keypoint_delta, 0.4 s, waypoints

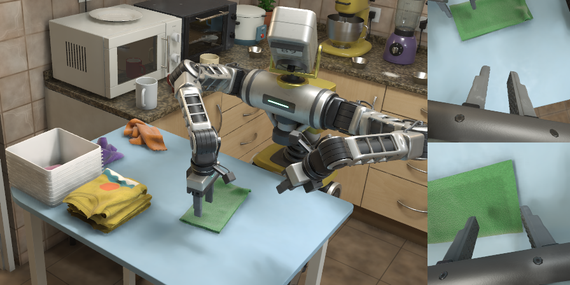R 23 845 1265, 5 99 10, -42 11 -90, 58. L 227 716 1173, -36 77 52, 84 2 54, 26. Base. Camera 906, 3 46 89, 100 -6 0

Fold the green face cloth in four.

R495505492500499500500499500 L503501499499497504500499502 B500500500
